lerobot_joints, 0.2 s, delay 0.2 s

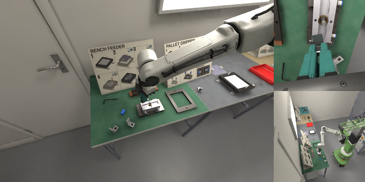R joints 44 101 -118 119 87 -60 -28, 798 13 125, 0 1 -100, -98 -19 0, 9. Torso joints 517. Base. Head -22 50. Camera 513 167 573, 59 -23 -77, -37 -93 0
{"j1.pos": 44.0, "j2.pos": 101.1, "j3.pos": -117.6, "j4.pos": 118.9, "j5.pos": 86.9, "j6.pos": -60.3, "j7.pos": -27.9, "grip.pos": 10, "t1.pos": 517.2, "forward.pos": 0.0, "left.pos": 0.0, "turn_left.pos": 0.0, "pan.pos": -21.6, "tilt.pos": 50.5}

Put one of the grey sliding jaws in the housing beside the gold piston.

{"j1.pos": 42.8, "j2.pos": 99.8, "j3.pos": -118.4, "j4.pos": 117.8, "j5.pos": 85.8, "j6.pos": -60.4, "j7.pos": -12.6, "grip.pos": 0, "t1.pos": 517.6, "forward.pos": 0.0, "left.pos": 0.0, "turn_left.pos": 0.0, "pan.pos": -21.7, "tilt.pos": 50.4}
